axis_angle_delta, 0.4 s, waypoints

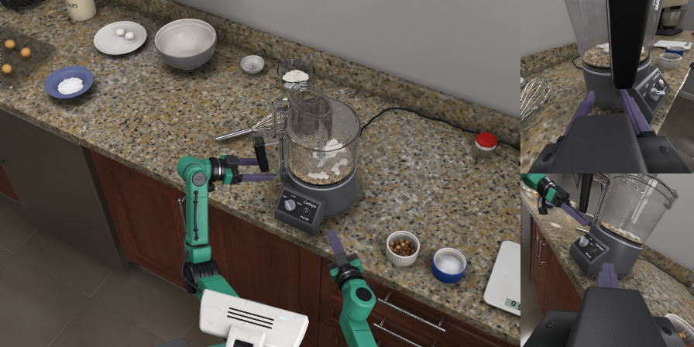R 365 385 94, 2 100 -9, 95 1 31, 0. L 249 641 116, 95 2 -32, 2 -100 0, 48. Camera -26 -650 1611, 13 65 -75, 97 -24 -4

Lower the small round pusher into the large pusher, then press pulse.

right position: 0.0 0.0 0.0; rotation: -0.77 0.52 -0.37 0.5; gripper: 0.1
left position: 3.4 -2.5 -0.2; rotation: -0.03 -0.99 -0.17 5.0
